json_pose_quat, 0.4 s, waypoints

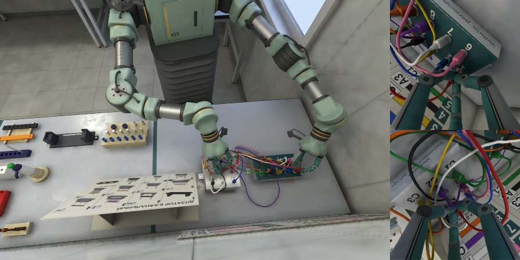R 685 -11 113, 59 16 -79, 76 21 61, 4, tips 0 -7 142, 11 3 143, -11 3 143. L 760 301 72, 48 -37 -79, -64 48 -61, 3, tips 0 6 141, 11 -3 144, -11 -3 144. Base. Camera 819 -153 777, -44 12 -89, 28 96 0
{"right": {"position": [0.685, -0.011, 0.113], "rotation": [0.196, 0.573, 0.754, 0.255], "gripper": 0.004, "thumb": [0.000, -0.007, 0.142], "index": [0.011, 0.003, 0.143], "middle": [-0.011, 0.003, 0.143]}, "left": {"position": [0.760, 0.301, 0.072], "rotation": [0.141, -0.423, 0.847, -0.289], "gripper": 0.003, "thumb": [0.000, 0.006, 0.141], "index": [0.011, -0.003, 0.144], "middle": [-0.011, -0.003, 0.144]}, "base": [0.000, 0.000, 0.000]}

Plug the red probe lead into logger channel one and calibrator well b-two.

{"right": {"position": [0.685, -0.010, 0.105], "gripper": 0.013, "thumb": [0.000, -0.008, 0.143], "index": [-0.018, -0.001, 0.123], "middle": [0.017, -0.001, 0.124]}, "left": {"position": [0.760, 0.300, 0.065], "gripper": 0.009, "thumb": [0.000, -0.005, 0.135], "index": [-0.014, 0.008, 0.127], "middle": [0.014, 0.008, 0.127]}}
